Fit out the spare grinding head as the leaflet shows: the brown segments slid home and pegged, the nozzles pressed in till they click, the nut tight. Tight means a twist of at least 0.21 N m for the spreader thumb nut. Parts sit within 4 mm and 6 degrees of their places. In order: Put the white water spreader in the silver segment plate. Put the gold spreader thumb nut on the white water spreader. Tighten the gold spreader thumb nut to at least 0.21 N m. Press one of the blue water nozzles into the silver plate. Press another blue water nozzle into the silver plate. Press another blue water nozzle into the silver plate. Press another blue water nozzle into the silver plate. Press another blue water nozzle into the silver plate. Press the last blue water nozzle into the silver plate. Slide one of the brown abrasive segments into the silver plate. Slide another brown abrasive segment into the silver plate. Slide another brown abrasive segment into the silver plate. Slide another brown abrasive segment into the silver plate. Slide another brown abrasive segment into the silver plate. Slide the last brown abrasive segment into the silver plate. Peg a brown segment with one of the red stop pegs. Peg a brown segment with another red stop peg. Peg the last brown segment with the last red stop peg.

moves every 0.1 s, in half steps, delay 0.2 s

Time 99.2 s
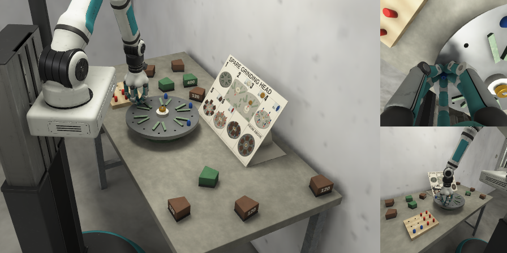C535 R450746637500600500533500406010t500488646i512496646m507511646r492511646l488496646e434593592

hold
hold
R499504498t500507497i491503495m494492495r506492495l510503495
R499500498t500501500i499500500m500499500r500499500l501500500
R499498498t500499500i501500500m500501500r499500500l499500500
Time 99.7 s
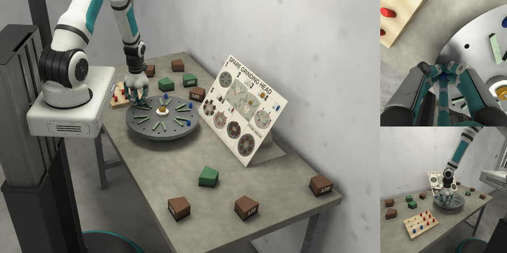C535 R450747637500600500533500406010t500488646i512496646m507511646r492511646l488496646e434594593

R500498497r500500499
R500496497t500499499i500500499m500500499r500500499l500500499
R499488498t500499499i501500499m500500499r500501499l499500499
R499464498t500495499i504498499m503503499r498503499l496498499
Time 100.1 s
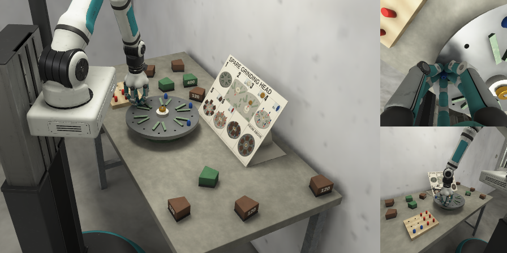C535 R450747637500600500533500406015t500486647i514496647m508513647r490513647l486495647e434593593

R495446504t500495500i505498500m504504500r497504500l495498500
R471458534500496500500m503503500r498503500l496499500
R442484570500492500500i502499501m501501501r499501501
R426506595500490500500
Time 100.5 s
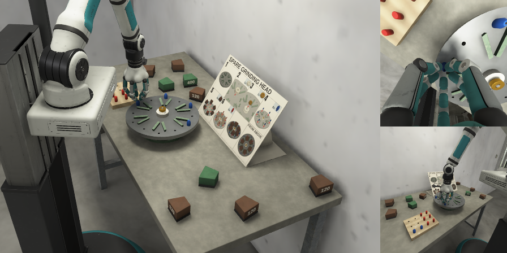C535 R447739640500600500534500406023t500481646i518494646m512516646r488516646l482494646e431588589

R419520602500488500500
R417526603501488502500
R419526602501490502500
R420526601501490502500
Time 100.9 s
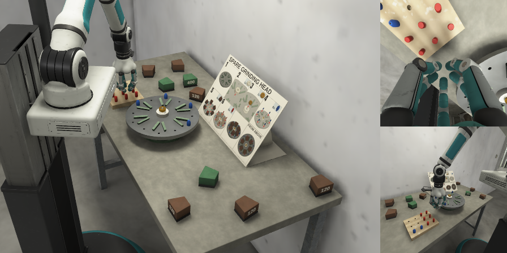C535 R433741659501600499541499409024t500481647i519494647m511516647r488516647l481494646e424595597

R420528601501488502500
R425530593503490500500
R433532582503492500500
R452536560503492500500
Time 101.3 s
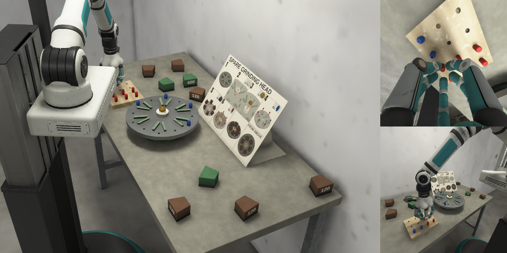C535 R415748681500600499548499412023t500481647i519494647m511516647r488516647l481494646e415611607

R471542539
R489540518501498502500
R498534504
R502518499
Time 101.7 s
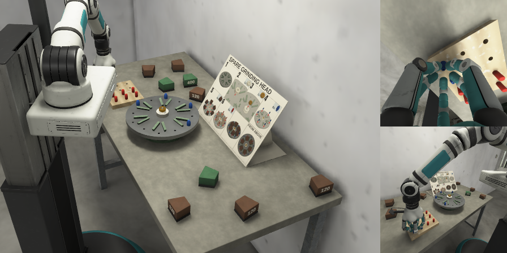C535 R406756693500600499552499415023t500481647i519494647m511516647r488516647l481494646e409628613

R502506496
hold
hold
hold
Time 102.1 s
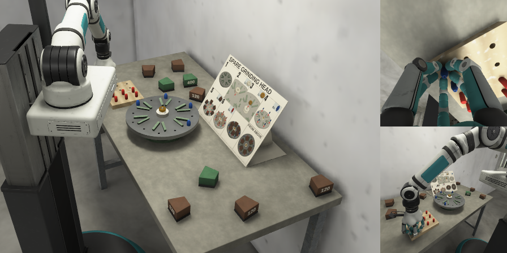C535 R406760693500600500552500415023t500481647i519494647m511516647r488516647l481494646e409633614

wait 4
R503498498t500503500i497501500m498497500r502497500l503500500
Rt500505500i495502500m497496500r503496500l504501500
Rt500505500m497496500r503496500
R502492499t500505500i495502500m497495500r504495500l504501500
R502470499t500505500i495502500m497495500r504495500l504501500
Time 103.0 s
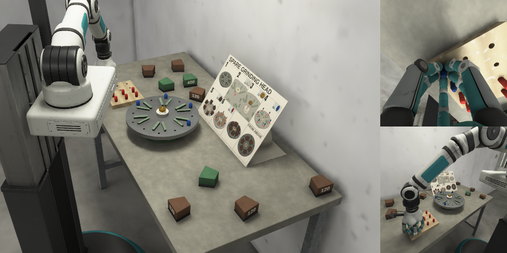C535 R406760694500600500552500415017t500484647i516495647m510514647r490514647l483495646e409632614

R502444493t500500499i497501499m500499499r501499499l504501500
R510424470t500502499m498497498r502497498l501500500
R521418445t500507496i490503495m494491494r507491494l507503496
R535436412t500513494i484505490m489485490r511485490l514505491
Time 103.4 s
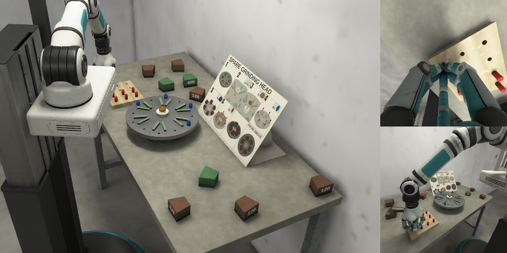C535 R407752693500600500552500415014t500485647i514496648m509512648r491512648l486495647e409627613

R547462388t500516491i479507486m487482486r514481486l519507487
R554480378m488482487l518506488
R558486377
R560488376m488483487
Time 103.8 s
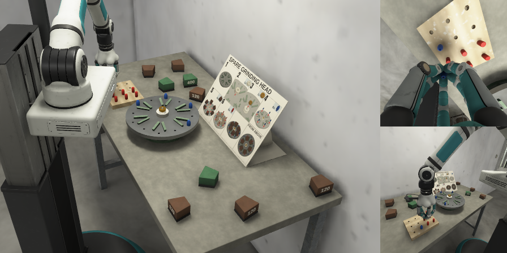C535 R415741673500600501552501415010t500487647i512496647m507511647r492510647l487496646e412605604

R562488379
R566488381
R569488384
R572488385499500498500
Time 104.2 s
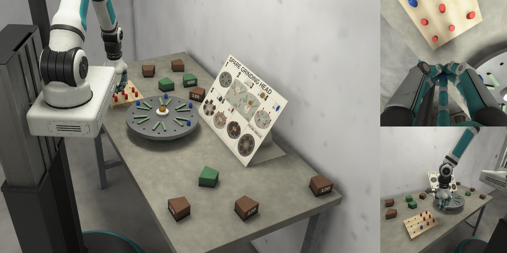C535 R428738647499600501552501415010t500487647i512496647m507511647r492510647l487496646e420590594

R576490387
R577490389
R579488392
R583488394
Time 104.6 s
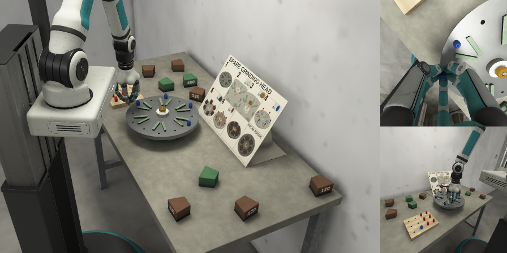C535 R444736622500600501552501415010t500487647i512496647m507511647r492510647l487496646e429581583

R584490398
R580496406
R574500418
R563508434
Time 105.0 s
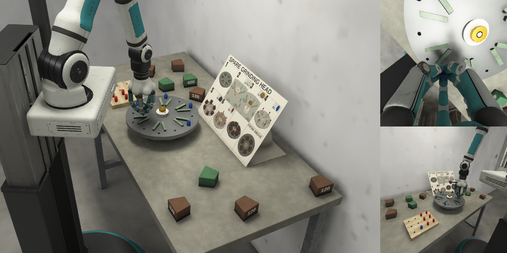C535 R461734600500600501552501415010t500487647i512496647m507511647r492510647l487496646e440576571

R552514449
R535520467
R519522481
R506514491
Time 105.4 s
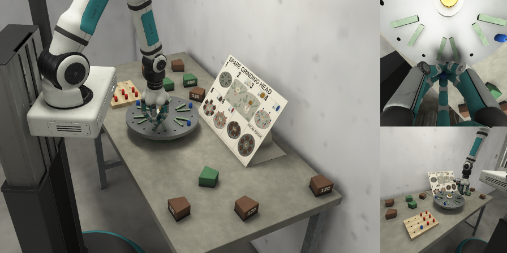C535 R475737586500600500552501415010t500487647i512496647m507511647r492510647l487496646e451578564

hold
R499498498i480506487m489483488r514483486
hold
hold
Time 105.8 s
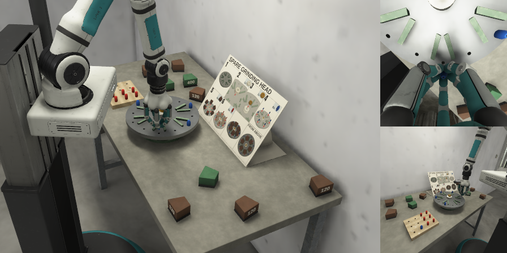C535 R476739585500600500552500415010t500487647i512496647m507511647r492510647l487496646e453579564

hold
hold
R496498498
hold
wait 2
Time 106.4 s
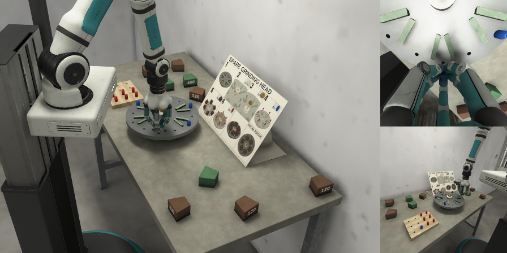C535 R475739585500600500552500415010t500487647i512496647m507511647r492510647l487496646e453579564

R497510500
R497520500
R499520498
R499512498
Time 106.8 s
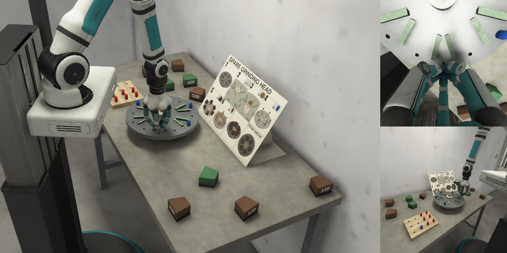C535 R475741585500600500552500415010t500487647i512496647m507511647r492510647l487496646e453580565

R499508498
R499506498
R499506498
R499506498
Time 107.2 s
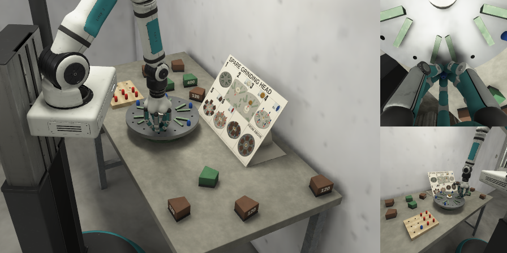C535 R475744585500600500552500415010t500487647i512496647m507511647r492510647l487496646e456582567

R499504498
hold
hold
R499508498
R499514498
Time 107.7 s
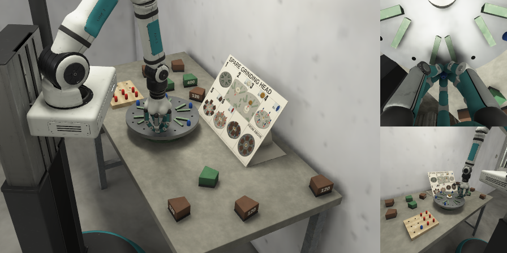C535 R475745585500600500552500415010t500487647i512496647m507511647r492510647l487496646e456583568

R499514498
R499514498
R499516498
R499514498
